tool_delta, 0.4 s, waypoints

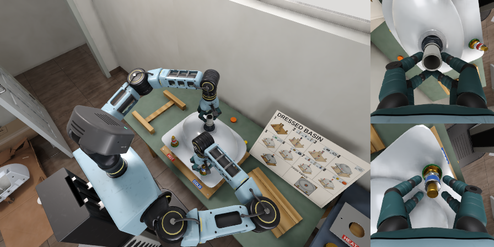R 24 857 363, 0 100 0, -98 0 -22, 38, tips 19 -27 131, 19 27 131, -19 27 131, -19 -27 131. L 60 711 550, 0 100 0, -97 0 -24, 27, tips 18 21 131, 19 -22 131, -19 -8 127, -19 5 126. Base. Camera 1013, -6 81 58, 100 7 0

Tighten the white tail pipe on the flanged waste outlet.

R500500500500500500499t500500500i500500500m500500500r500500500 L502507501500499451519t500511500i500491500m500483503r500520503 B500500500
